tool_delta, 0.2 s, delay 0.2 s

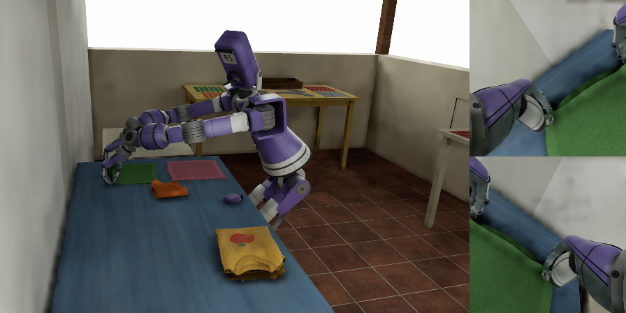R -569 745 1960, -2 100 -1, -96 -3 -27, 1, tips 16 44 121, 20 60 124, 4 61 124, -13 57 121. L -519 745 1765, 1 100 1, 96 -1 27, 1, tips 16 -42 122, 20 -59 124, 4 -58 124, -12 -55 122. Base. Camera 1560, 1 32 95, 100 -5 0

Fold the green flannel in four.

R499497493501499500499t502518491i500488496m500495498r500501500 L499504493501499500499t502480491i500514495m500507498r500500500 B500500500
